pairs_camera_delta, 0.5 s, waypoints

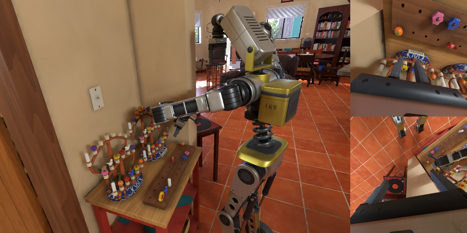R 246 -329 1099, 6 92 38, -72 30 -62, 110. L 8 109 1201, -34 81 47, -33 37 -87, 31. Base. Camera 1456, -6 -92 -38

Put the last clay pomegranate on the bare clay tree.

R: position x=+0 y=+0 z=+0 rotation rx=-0.1 ry=+0.0 rz=+0.0 | L: position x=+39 y=+26 z=+49 rotation rx=+0.8 ry=+1.5 rz=+1.1 | base forward=+0 left=+0 turn_left=+0.0
